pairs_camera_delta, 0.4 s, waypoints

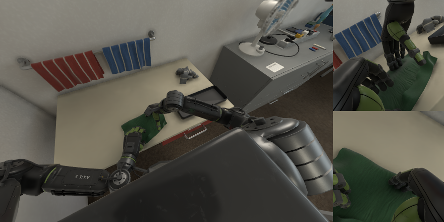R -72 55 592, -14 76 64, -60 -58 55, 96, tips 15 -11 124, 21 104 124, 4 105 125, -12 105 122, -28 103 103. L -116 129 556, 14 0 99, 5 100 0, 38, tips 15 -19 125, 21 -72 125, 4 -73 125, -13 -73 122, -28 -75 110. Base. Head -26 57. Camera 1348, 0 -54 -84

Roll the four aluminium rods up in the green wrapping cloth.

R: position x=+0 y=+0 z=+3 rotation rx=-0.6 ry=+0.3 rz=-0.1 thumb thumb_x=+0 thumb_y=+0 thumb_z=+0 index index_x=+0 index_y=+0 index_z=+0 middle middle_x=+0 middle_y=+0 middle_z=+0 ring ring_x=-2 ring_y=+4 ring_z=-1 little little_x=+0 little_y=+2 little_z=+0 | L: position x=-34 y=-17 z=-33 rotation rx=-0.1 ry=+0.6 rz=+1.3 grip=+1 thumb thumb_x=+0 thumb_y=-1 thumb_z=-1 index index_x=+0 index_y=+0 index_z=+0 middle middle_x=+0 middle_y=+0 middle_z=+0 ring ring_x=+0 ring_y=+0 ring_z=+0 little little_x=+0 little_y=+0 little_z=+0 | base forward=+0 left=+0 turn_left=+0.0
